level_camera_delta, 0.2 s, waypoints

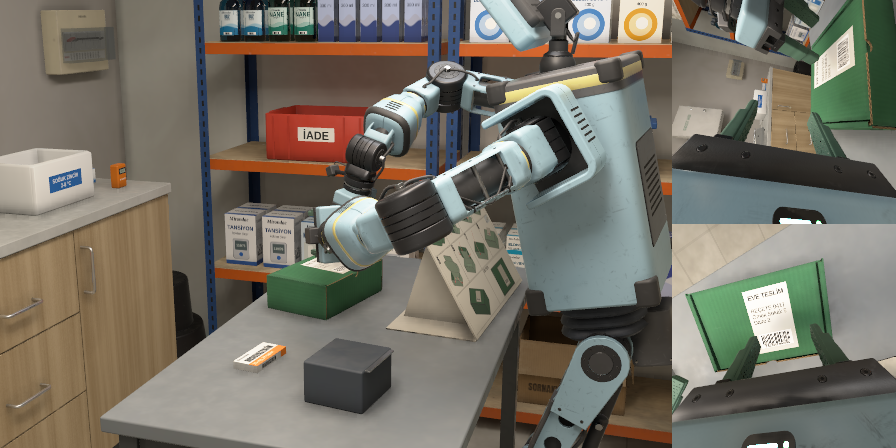R 15 503 1901, -23 96 14, 53 0 85, 70. L -47 452 1758, -30 20 93, 7 98 -19, 70. Base. Camera 641, 0 24 97, 100 1 0

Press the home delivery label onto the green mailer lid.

R518475530500500499500 L475485476 B500500500
